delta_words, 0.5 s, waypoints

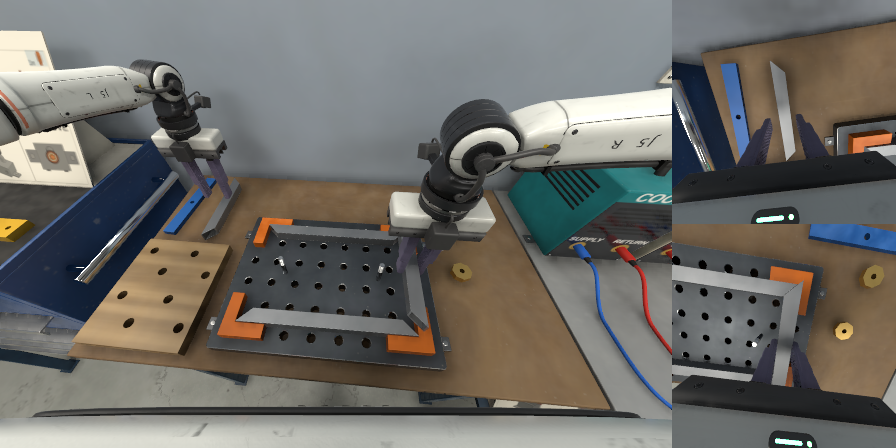R 142 379 214, 0 100 1, 100 0 -8, 25. L -315 401 447, 0 100 -1, 100 0 -8, 45. Base. Head 0 50. Camera 1317, 0 77 64, 100 0 0

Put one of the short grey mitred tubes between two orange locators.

R down 15 close 25 L right 0 B500500500
